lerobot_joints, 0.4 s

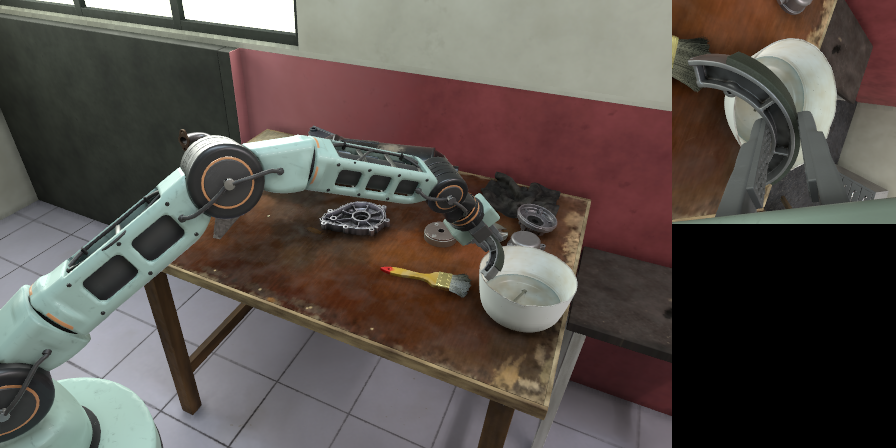R joints 72 55 -19 57 22 30 90, 157 -854 164, 6 -64 -76, -8 -77 64, 22. Torso joints 36. Camera -526 -316 787, 79 -24 -57, -30 -95 -1
{"j1.pos": 72.1, "j2.pos": 55.3, "j3.pos": -19.1, "j4.pos": 57.2, "j5.pos": 22.4, "j6.pos": 29.9, "j7.pos": 90.3, "grip.pos": 27, "t1.pos": 36.3}

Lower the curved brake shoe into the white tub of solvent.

{"j1.pos": 78.5, "j2.pos": 63.9, "j3.pos": -13.5, "j4.pos": 44.9, "j5.pos": 22.5, "j6.pos": 17.4, "j7.pos": 78.9, "grip.pos": 0, "t1.pos": 36.3}
